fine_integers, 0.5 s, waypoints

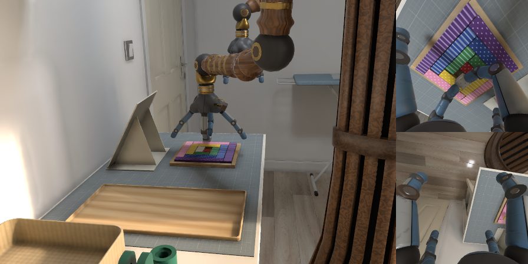R 635 -239 247, 0 0 -100, 0 100 0, 195, tips 0 -110 179, 109 0 179, 0 109 179, -109 0 179. L 503 113 65, -1 0 -100, -60 80 1, 23, tips 0 20 163, 138 0 164, 0 -22 163, -138 0 164. Base. Camera -465 1013 490, 72 -63 -29, -67 -74 -4
63502,-23929,24732,-10,-31399,-17,19540,0,-10961,17892,10937,2,17900,0,10941,17898,-10937,2,17900,50272,11319,6538,9839,-29766,-98,2274,0,2044,16285,13756,-8,16400,13,-2190,16255,-13815,8,16379,0,0,0

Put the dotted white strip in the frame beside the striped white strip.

63472,-23895,24753,-10,-31410,-4,19540,0,-10955,17894,10935,2,17900,0,10935,17900,-10935,2,17900,51274,10347,4449,9854,-29829,-44,1994,0,2011,16177,13725,-7,16423,13,-2056,16110,-13891,8,16301,-21,19,-4
